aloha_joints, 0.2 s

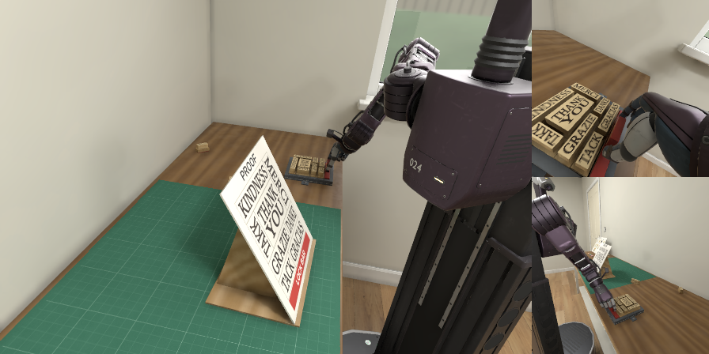R joints 74 137 -141 135 1 -64 168, 29 -489 844, 30 -16 -94, -49 -87 -1, 32, tips 12 9 105, 12 70 106, 6 37 61, -8 34 54, -18 34 48. Torso joints 671. Base. Camera 610 432 1363, -31 -82 -48, -94 32 7
[1.286, 2.384, -2.458, 2.351, 0.019, -1.119, 2.933, 0.40, 0.012, 0.009, 0.105, 0.012, 0.070, 0.106, 0.006, 0.037, 0.061, -0.008, 0.034, 0.054, -0.018, 0.034, 0.048, 0.671, 0.000, 0.000, 0.000]

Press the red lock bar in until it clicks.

[1.253, 2.400, -2.419, 2.375, 0.037, -1.116, 2.924, 0.40, 0.012, 0.009, 0.105, 0.012, 0.070, 0.106, 0.005, 0.037, 0.062, -0.008, 0.034, 0.055, -0.018, 0.034, 0.048, 0.671, 0.000, 0.000, 0.000]
